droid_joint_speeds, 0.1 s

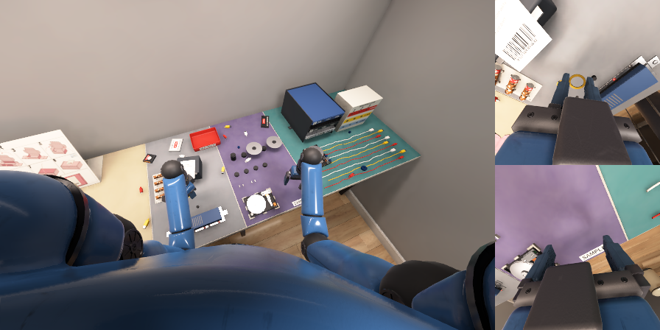R joints -5 10 100 1 -110 0, 490 -181 73, 0 1 -100, 8 -100 -1, 94. L joints 21 -7 119 0 -112 -53, 361 324 73, 0 0 -100, -53 -85 0, 32. Torso joints 730. Base. Camera 99 9 821, 52 7 -85, 14 -99 0

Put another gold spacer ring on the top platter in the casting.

[0.02, 0.02, -0.02, 0.00, 0.00, -0.01, 0.00, -0.82, -0.19, 0.18, 0.00, 0.02, 0.91, 0.77, 0.000, 0.000, 0.000, 0.00]
